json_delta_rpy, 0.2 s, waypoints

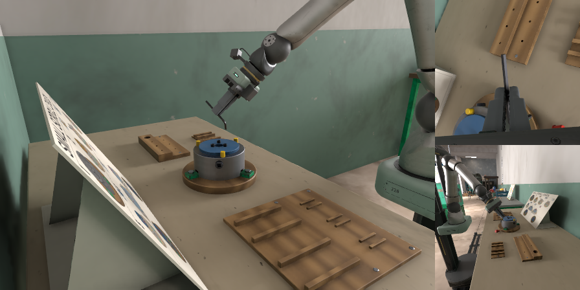R 490 -353 144, 60 -34 -73, -78 -44 -44, 4. Camera 905 367 348, -47 -82 -35, -86 50 -2

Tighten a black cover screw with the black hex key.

{"arm": {"position": {"x": 2.9, "y": 7.7, "z": -2.5}, "rotation": {"roll": 4.2, "pitch": -5.9, "yaw": -7.2}, "grip": 0.00}}
